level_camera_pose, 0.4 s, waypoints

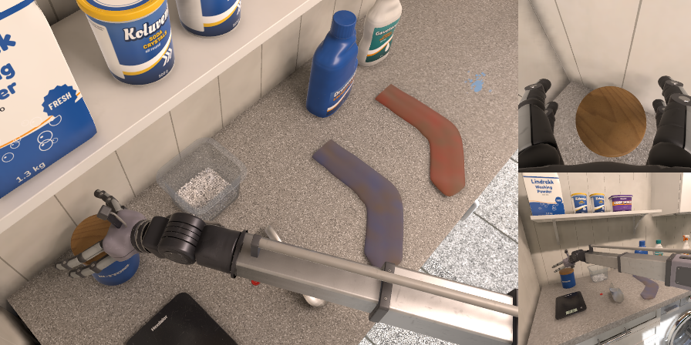R -334 859 394, -86 45 25, 28 0 96, 126, tips 18 -80 143, 18 80 143, -18 80 143, -18 -80 143. Camera 1946, 1 85 53, 100 -1 0
R417715349414545525528500596126t500500500i500500500m500500500r500500500

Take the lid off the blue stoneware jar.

R418719350418552523527500596126t500508503i500490504m500490504r500508503
